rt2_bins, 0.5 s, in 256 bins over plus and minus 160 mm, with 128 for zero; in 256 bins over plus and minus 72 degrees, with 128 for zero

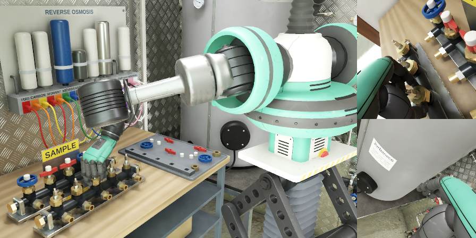R 264 -355 486, -1 0 -100, 88 -48 -1, 96, tips 15 -12 123, 21 106 124, 4 106 125, -13 107 122, -28 104 102. L 386 423 83, 0 1 -100, 30 -95 -1, 14, tips 15 -26 124, 15 -67 125, 6 -43 70, -10 -40 62, -21 -39 56. Base. Camera -505 753 597, 77 -56 -32, -58 -81 1

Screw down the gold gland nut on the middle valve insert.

0 128 128 128 128 128 128 0 128 128 128 128 128 128 128 128 128 128 128 128 128 128 128 128 128 127 127 128 25 255 128 128 128 128 128 128 128 128 124 128 127 126 127 127 126 128 128 128
